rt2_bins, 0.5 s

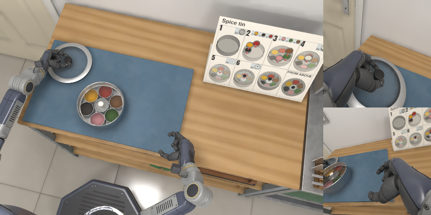R 390 -294 145, 20 74 -64, 97 -26 0, 37, tips 15 12 124, 15 82 126, 6 44 74, -10 40 66, -21 39 59. L 665 200 51, 43 -63 -65, -82 -57 0, 13, tips 16 -27 124, 15 -67 125, 6 -43 72, -10 -40 63, -21 -39 57. Base. Camera 164 -326 1212, 31 7 -95, 23 -97 0

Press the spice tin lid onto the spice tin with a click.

0 128 128 128 128 128 128 158 128 128 128 128 128 128 128 128 128 128 128 128 128 128 128 124 122 172 127 128 120 255 128 128 128 128 128 128 128 128 124 128 128 124 128 128 126 128 128 128
